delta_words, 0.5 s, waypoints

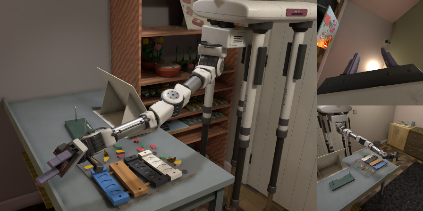R -283 457 691, -36 -10 -93, 56 -82 -13, 62. Base. Camera 677, 1 35 94, 100 -3 0

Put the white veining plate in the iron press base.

R left 4 down 35 near 6 tipnear 12 cw 8 tipright 32 B500500500
